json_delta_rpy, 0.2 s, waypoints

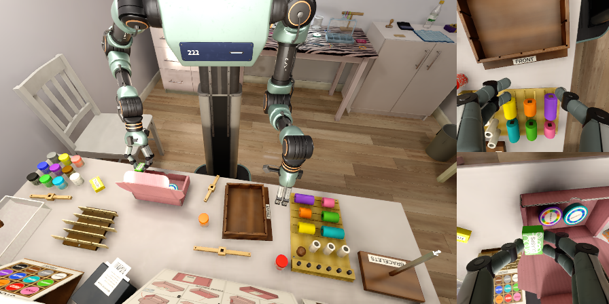R 275 -316 113, 46 0 -89, 17 98 9, 25, tips 0 -20 145, 12 22 146, -12 21 146. L 406 230 126, 0 0 -100, -97 26 0, 66, tips 0 42 146, 12 -41 146, -12 -41 146. Base. Camera 836 29 817, -67 1 -74, 1 100 1

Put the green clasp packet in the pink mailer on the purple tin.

{"right": {"position": {"x": 4.5, "y": 30.9, "z": -0.8}, "rotation": {"roll": -2.9, "pitch": 8.8, "yaw": 9.1}, "grip": 0.08, "thumb": {"thumb_x": 0.0, "thumb_y": 7.9, "thumb_z": -2.7}, "index": {"index_x": 0.0, "index_y": -6.3, "index_z": -1.5}, "middle": {"middle_x": 0.0, "middle_y": -6.8, "middle_z": -1.9}}, "left": {"position": {"x": 0.1, "y": 0.2, "z": -0.1}, "grip": 0.53, "thumb": {"thumb_x": 0.0, "thumb_y": 0.5, "thumb_z": 0.0}, "index": {"index_x": 0.0, "index_y": -0.3, "index_z": 0.0}, "middle": {"middle_x": 0.0, "middle_y": -0.3, "middle_z": 0.0}}, "base": {"forward": 0.1, "left": 0.0, "turn_left": 0.0}}
